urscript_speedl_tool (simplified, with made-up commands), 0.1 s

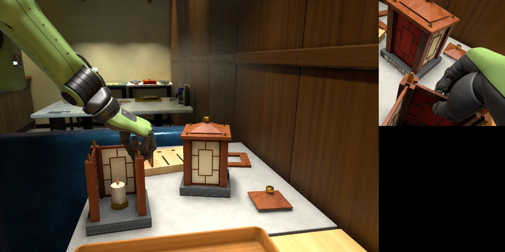R -131 240 642, -1 98 21, 98 -3 19, 3, tips 14 38 124, 23 56 125, 6 56 125, -10 43 56. Base. Camera 402, 0 25 97, 100 0 0

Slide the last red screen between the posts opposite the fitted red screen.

speedl(in_tool([0.000, 0.000, 0.000, 0.00, 0.00, 0.00]), a=5)
rq_move(233)
set_thumb([0.000, -0.017, 0.001])
set_index([0.000, 0.016, 0.000])
set_middle([-0.001, 0.017, 0.001])
set_ring([0.000, 0.000, 0.000])
set_base([0.000, 0.000, 0.00])
